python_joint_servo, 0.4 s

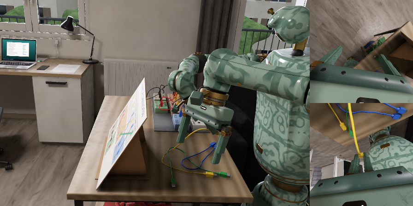R joints 101 3 -93 77 -82 105 -124, 382 80 160, -61 20 -76, -31 -95 -1, 14. L joints 138 59 -116 109 -120 108 -134, 503 344 237, 20 15 -97, 57 -82 -1, 110. Torso joints 268. Base. Camera 662 932 582, -7 -93 -36, -100 5 6
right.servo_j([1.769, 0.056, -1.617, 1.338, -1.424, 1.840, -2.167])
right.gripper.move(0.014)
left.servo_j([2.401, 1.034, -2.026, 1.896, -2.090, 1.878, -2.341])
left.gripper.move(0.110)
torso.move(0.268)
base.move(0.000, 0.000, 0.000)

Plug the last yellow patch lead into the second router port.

right.servo_j([1.979, 0.067, -1.528, 1.424, -1.410, 1.928, -2.054])
right.gripper.move(0.000)
